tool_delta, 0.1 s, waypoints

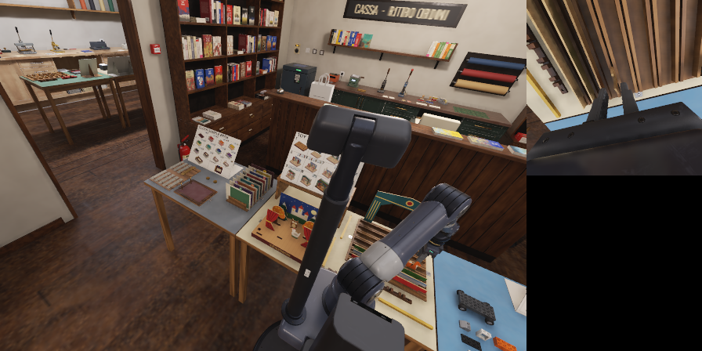R 832 869 630, 0 100 0, 52 0 85, 24. Base. Camera 972, 5 58 81, 100 -9 0

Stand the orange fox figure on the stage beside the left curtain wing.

R500500550501499501500 B500500500
